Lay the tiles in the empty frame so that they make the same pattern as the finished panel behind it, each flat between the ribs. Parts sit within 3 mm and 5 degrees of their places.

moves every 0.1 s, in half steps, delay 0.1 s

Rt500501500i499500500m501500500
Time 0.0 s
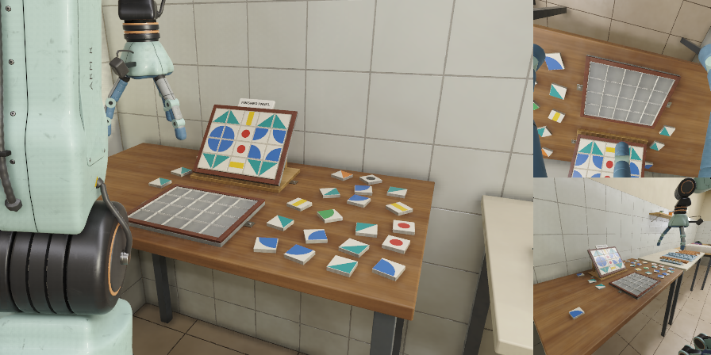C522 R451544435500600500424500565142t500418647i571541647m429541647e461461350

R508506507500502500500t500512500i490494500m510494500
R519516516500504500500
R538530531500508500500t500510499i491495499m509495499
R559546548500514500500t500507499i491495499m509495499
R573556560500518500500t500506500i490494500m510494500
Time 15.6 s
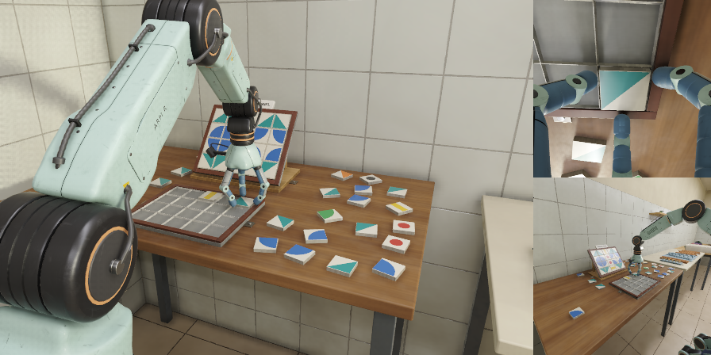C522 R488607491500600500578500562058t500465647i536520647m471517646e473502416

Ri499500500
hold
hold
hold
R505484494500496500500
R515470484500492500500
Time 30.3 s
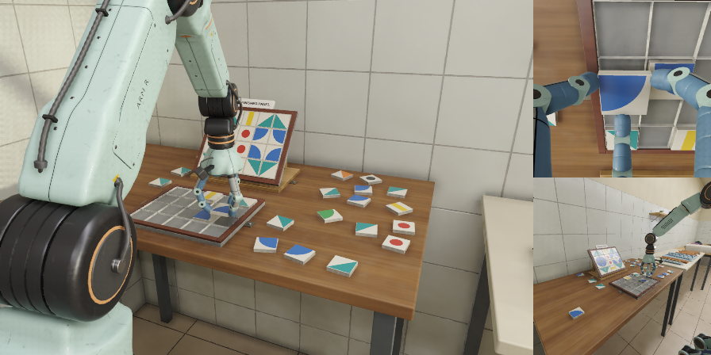C522 R478602468500600500440500580050t500468646i532519646m474515646e469484401

hold
Ri494494499m505496499
R502502499
R504512499
R504522499500498500500
R503522500
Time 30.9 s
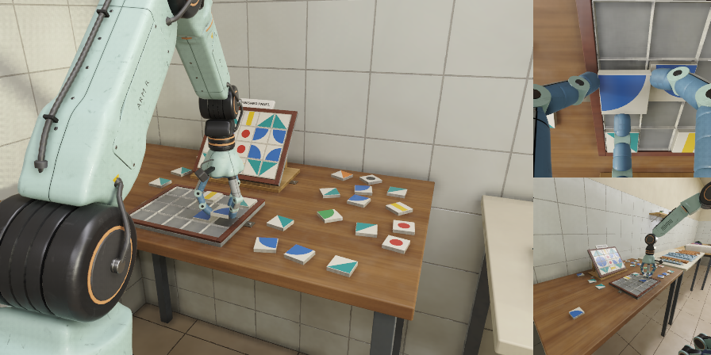C522 R479604468500600500440500580050t500468646i533518647m474515647e469484402

R500516500
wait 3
Rt500503499i497497499m502498499
Rt500499500i499500500m501500500
Rt500498500i502501500m498501500
Rt500496500i504502500m496502500
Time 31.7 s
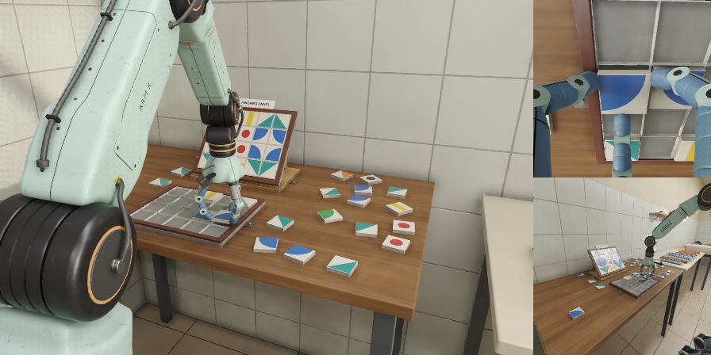C522 R479606468500600500440500580052t500467646i533519647m474515647e469486403

Rt500492500i507504500m490506500
Ri504502500m492505500
Rt500496500i499500500
hold
hold
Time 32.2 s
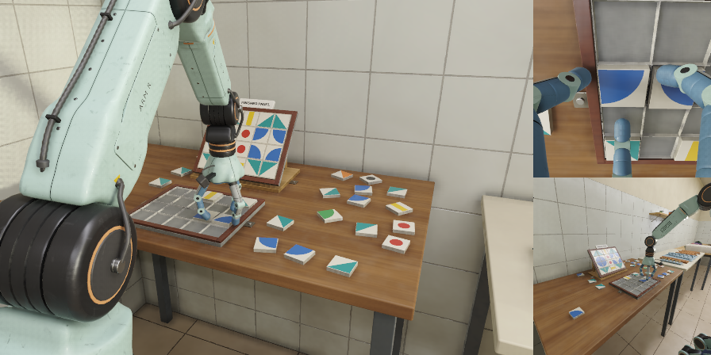C522 R479606468500600500440500580068t500459647i537521647m465521647e469486403

hold
R500494500
R505488496
R524490475
R542498456
R535504466
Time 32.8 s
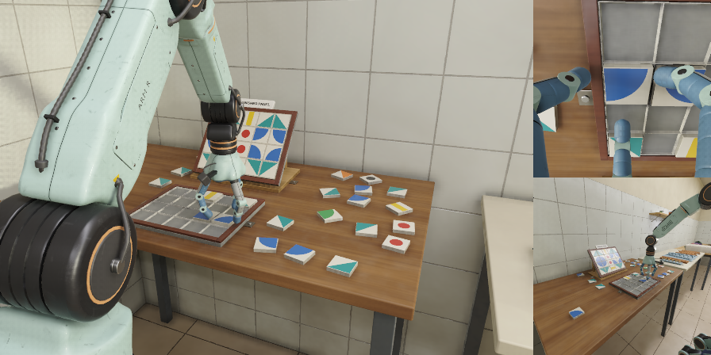C522 R481605465500600500440500580067t500459647i536521647m464521647e470484401

R513508488
R500510500
R500508503
R501504504
R503500508
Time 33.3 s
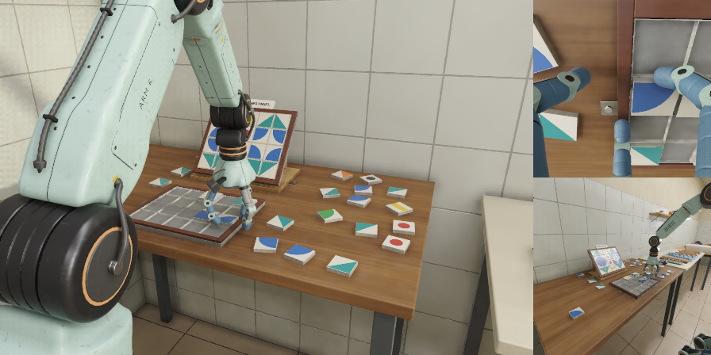C522 R485606461500600500440500580067t500459647i536521647m464521647e472483400

R506500511
R506500511
hold
R501498502
R501492502i497501499
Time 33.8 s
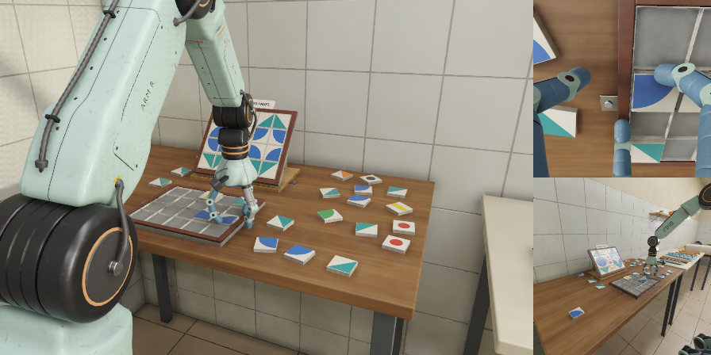C522 R486607463500600500440500580068t500459647i538520647m464521647e472485401

R495486504
R470486517i496501499
R450490530i497502500
R463496520i499500500
Ri501500501
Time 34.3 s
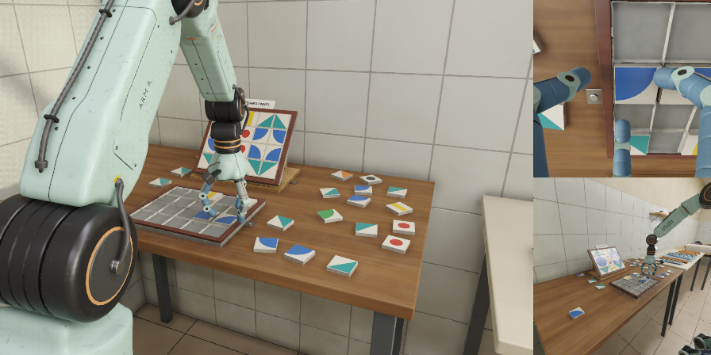C522 R480604467500600500440500580066t500459647i535521646m464521647e470484401

R500500500
hold
R501500502
R510492497
R527486492500502500500
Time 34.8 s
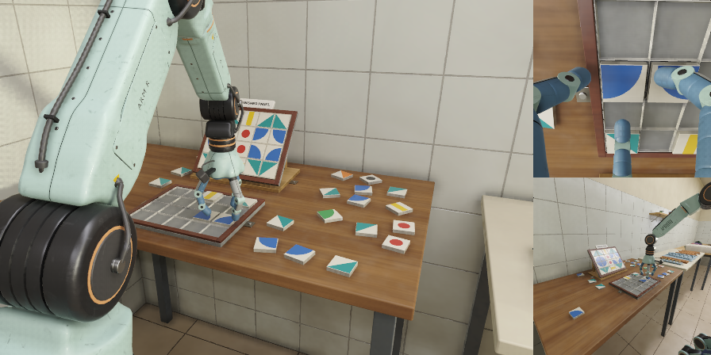C522 R479604468500600500440500580067t500459647i536521647m464521647e469484402

R560490483502504499500
R594496475500504500500
R613500470500506500500
R616502471500506500500
R616500468499506498500
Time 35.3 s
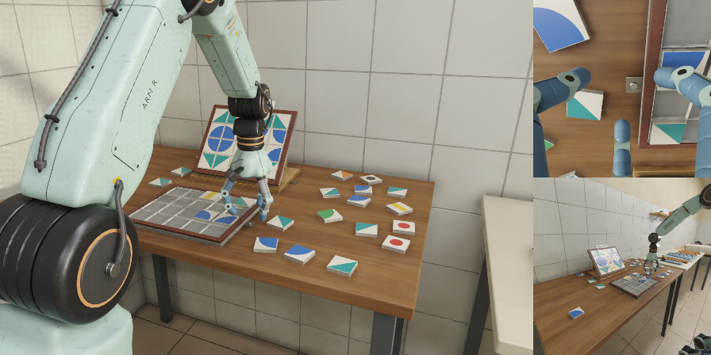C522 R498602463500600500442500582067t500459647i536521647m464521647e476484398

R618500467499506498500
R617500470
R617500470502506499500
R620500470500506497500
R616500468499506498500
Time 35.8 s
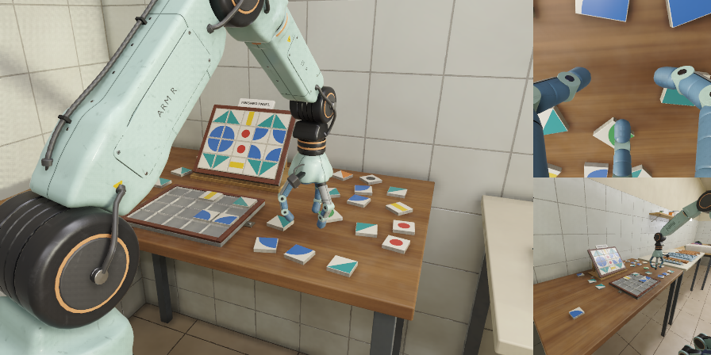C522 R530602454499600501447499585067t500459647i536521647m464521647e490488395

R619500468499506498500
R617502470500506497500
R611506472502506499500
R604512472
R573518480499502498500
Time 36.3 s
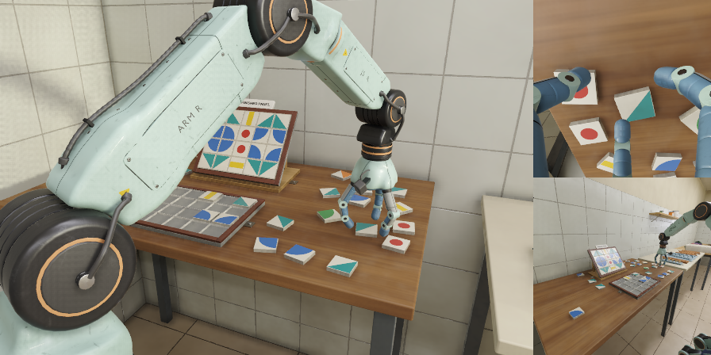C522 R562602445500600500452499588067t500459647i536521647m464521647e505498394

R540520490499502498500
R513512498
R504506499
hold
hold
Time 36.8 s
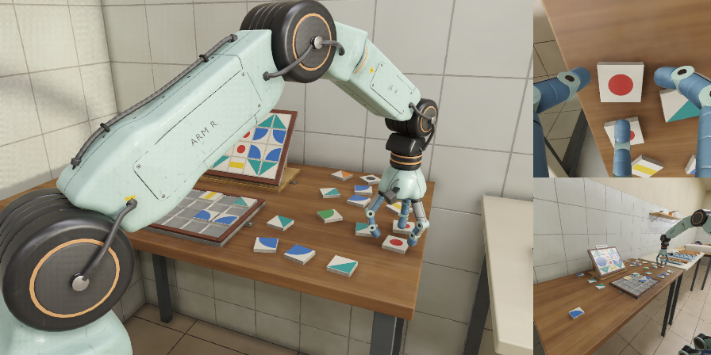C522 R573606443500600500453500588067t500459647i536521647m464521647e511505394

R500518500502500499500
R501534502503500498500
R503532500
R500522500
hold
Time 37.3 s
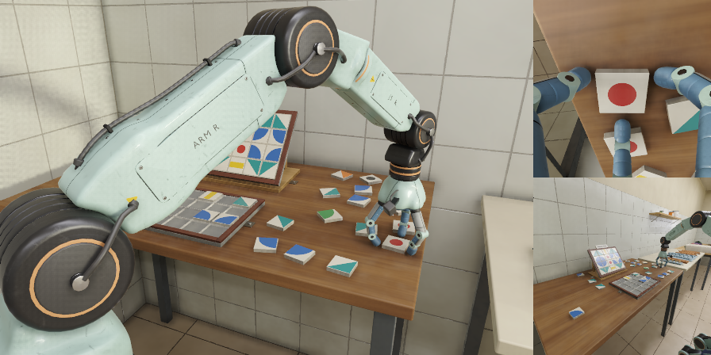C522 R573611443501600501453499588067t500459647i536521647m464521647e512507394

R500510500
Ri501500500
hold
Rt500506501i496497501m505496500
Rt500512500i491494501m510493500
Rt500512500m511493500
Rt500506500i490493500m505497500
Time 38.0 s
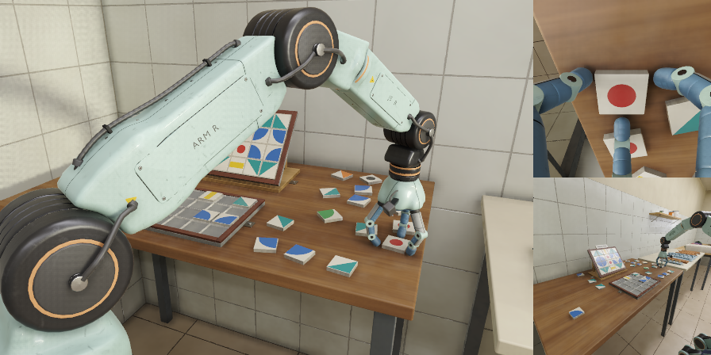C522 R573611443501600501453499588060t500463647i534521647m469518647e513507394

R503510500502500499500t500502499i498499499m502499499
Rt500505498i494496498m506497497
Rt500506498i493496498m507496497
hold
hold
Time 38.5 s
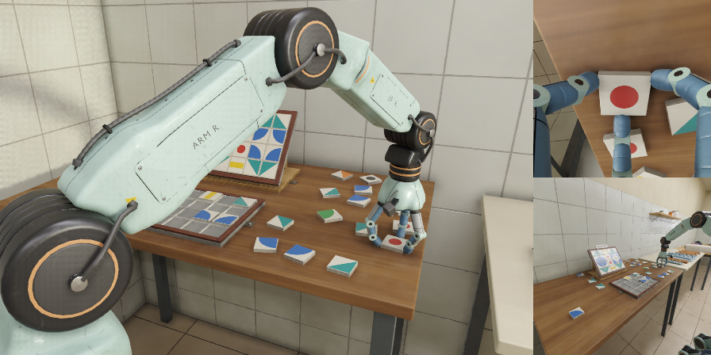C522 R573612443500600502453499588051t500468646i532519646m473515646e513507394

R501490502
R494470502
R461454512
R424450522500498500500
R398466531500496500500i493495499m505497499
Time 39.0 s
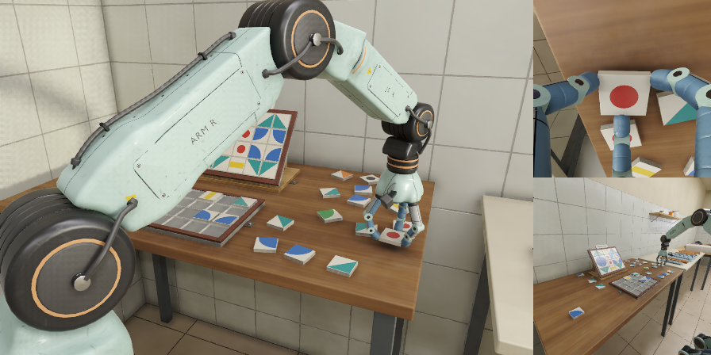C522 R570606444501600502453499588051t500468646i532519646m473515646e509503394

R386488535500496500500
R379498536498496501500
R381500534498496501500
R378500537498496501500
R378500537500496503500
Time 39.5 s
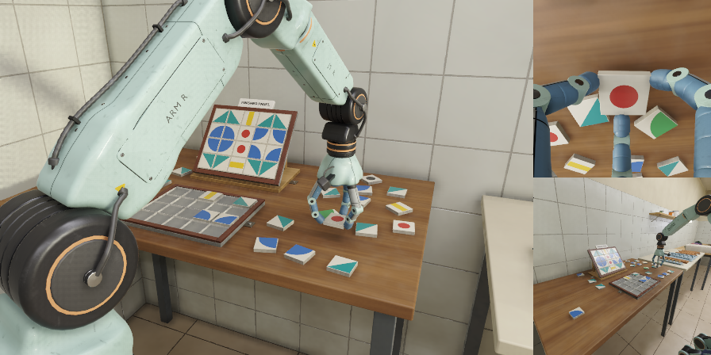C522 R539602453501600501450499586051t500468646i532519647m473515647e493490395

R379500536500496503500
R382500536500496500500
R380500537500494500500
R380500537
R382500536500496503500
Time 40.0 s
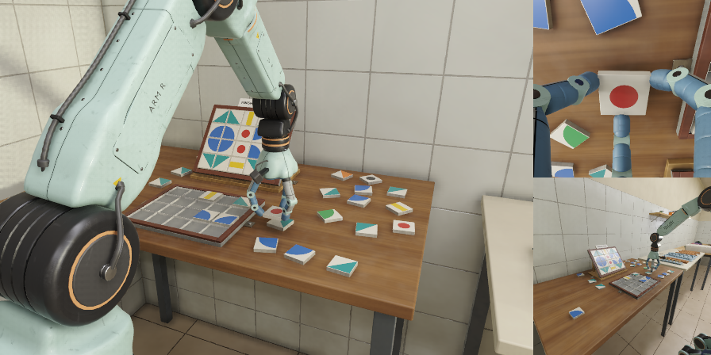C522 R506602463502600501446500584051t500468646i532519647m473515647e479485399

R379500536500496503500
R379500536500496503500
R380500537500496503500
R385502536500496500500
R394500532500496500500
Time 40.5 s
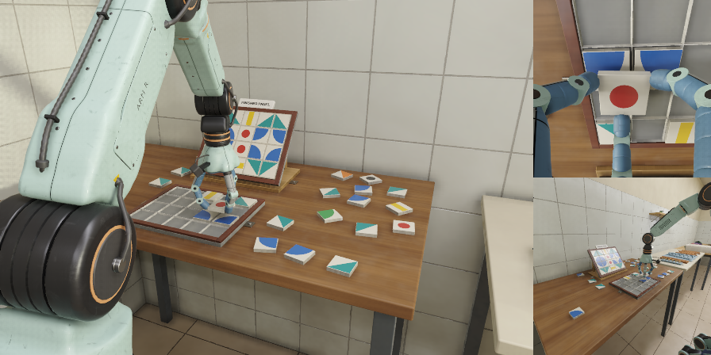C522 R473602473501600500443500582051t500468646i532519647m473515647e466486404

R424500522i494494498
R455502514500498503500
R480502507
R491500502
hold
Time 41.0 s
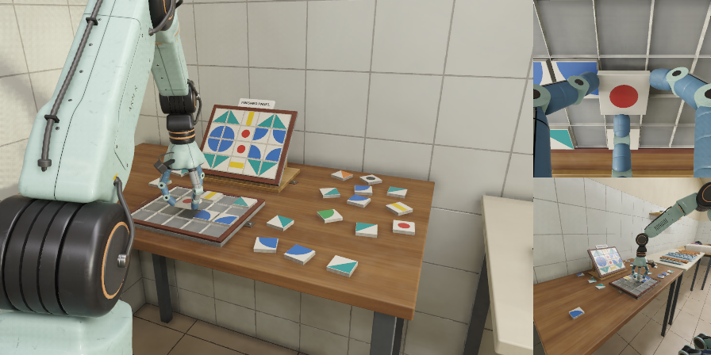C522 R455602478501600500441501581051t500468646i532518647m473515646e458488408

R500500500
hold
hold
R504512499500498500500
R506524498500496500500
R502522499
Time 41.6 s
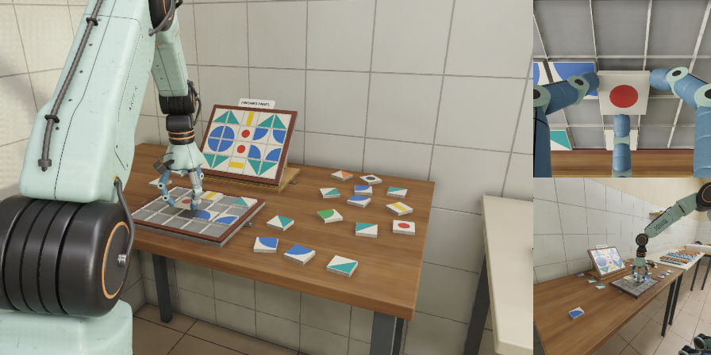C522 R454603478500600500441500580051t500468646i532518647m473515646e459488408

R500512500
R500506500
hold
hold
hold
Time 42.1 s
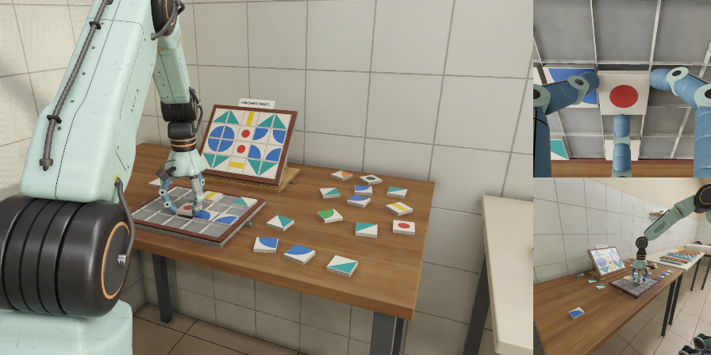C522 R455607478500600500440500580051t500468646i532518647m473515646e459490410

Rt500503499i496498499m502498499
Rt500499500i499500500m501500500
Rt500498500i502501500m498501500
Rt500496500i504502500m496502500
Rt500492500i507503500m491505500
Ri504502500m493505500
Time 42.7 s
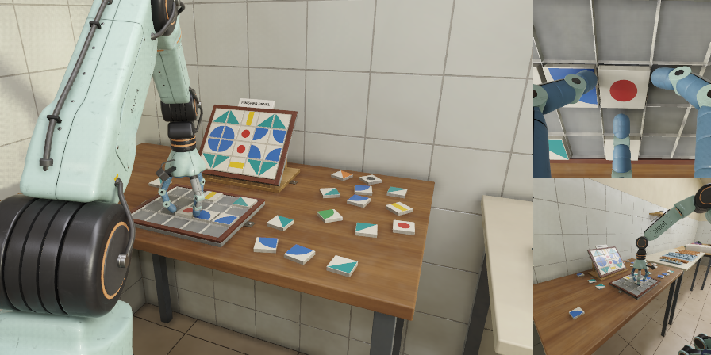C522 R455607478500600500440500580058t500464647i535520647m470517647e459490410

Rt500496500i500500499
Ri498499500
hold
Ri499500500
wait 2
R505486496500498500500
R514474489500492500500
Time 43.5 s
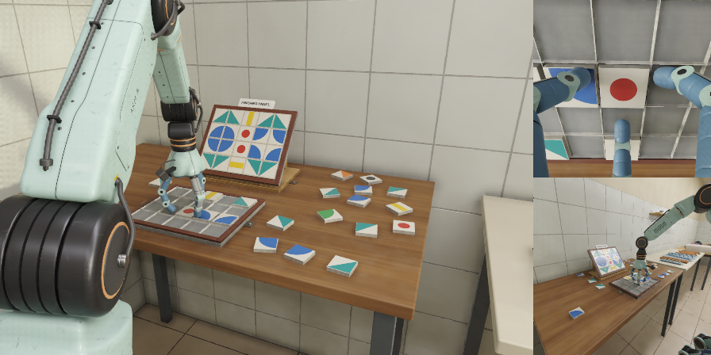C522 R455607478500600500440500580067t500459647i536521647m464521647e459490410

R543476468500474500500
R574484449500456500500
R593492438500446500500
R597498432500444500500
R595500434500444500500
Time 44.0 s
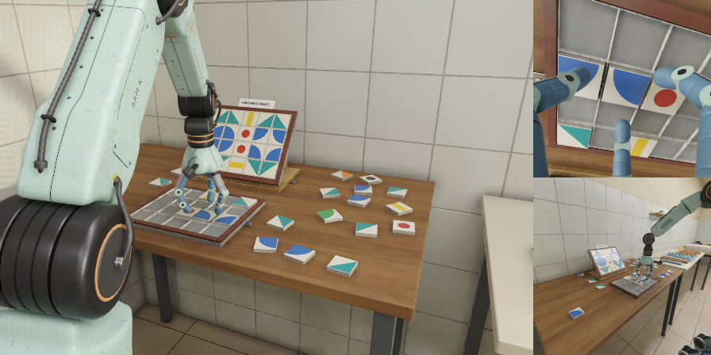C522 R469602468500600500419500559067t500459647i536521647m464521647e465483401

R597500432499442498500
R595500434499442498500
R594500435499442498500
R596500435500442497500
R597502432499442498500
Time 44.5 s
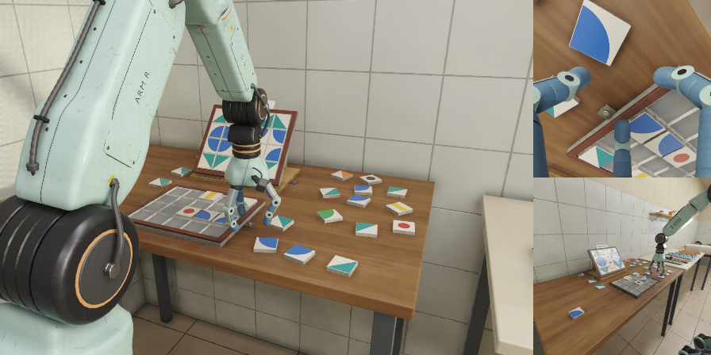C522 R496602450499600501400499509067t500459647i536521647m464521647e475478391

R592508436499444498500
R585512444499448498500
R560518460499464498500
R533520478500480497500
R513514490
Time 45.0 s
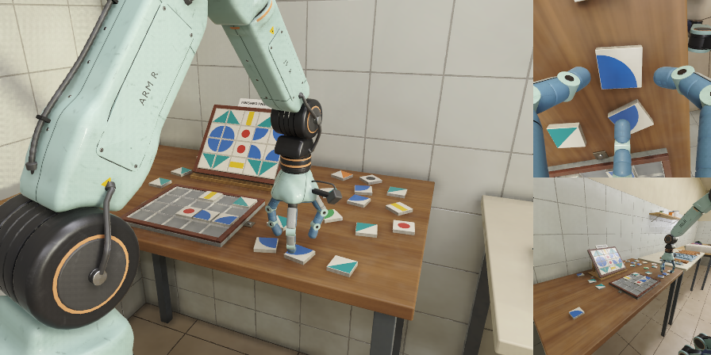C522 R518604434499600500407499463067t500459647i536521647m464521647e484478385

R502504499499498498500
hold
hold
R503518500501500502500
R504534502501500504500
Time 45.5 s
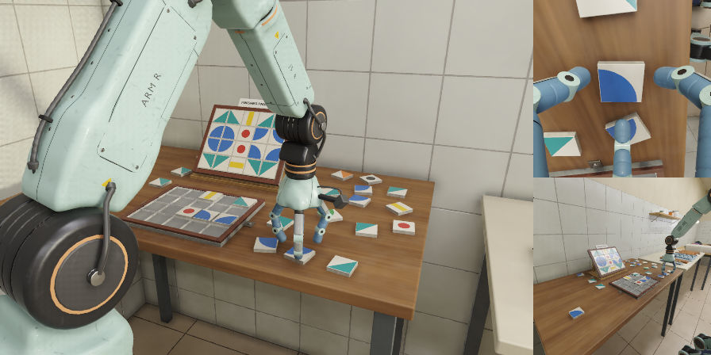C522 R520606433500600500409500459067t500459647i536521647m464521647e485479386

R504532502
R501522502
hold
hold
hold
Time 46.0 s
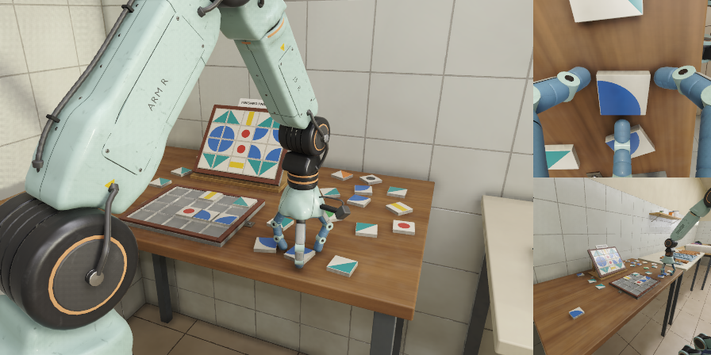C522 R520611433499600500409499459067t500459646i536521646m464521647e487482389

Rt500511500i490494501m510494500
hold
R500510500t500512500m510494500
Rt500505500i489493500m504497500
Rt500502499i496497499m503498499
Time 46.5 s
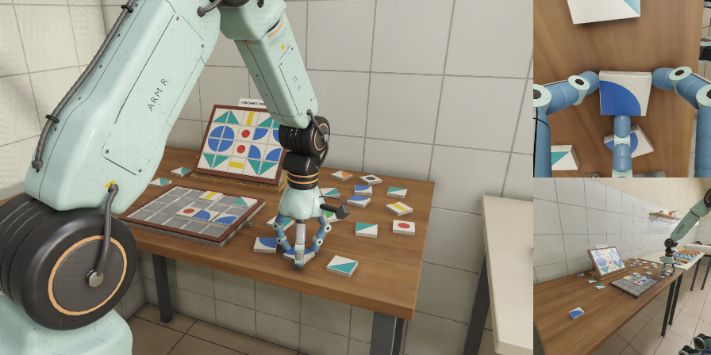C522 R521611433499600499409499459053t500468647i534520647m473516647e487482389

Rt500504498i493494497m506496497
hold
Rt500505499i492495498m506496498
hold
hold
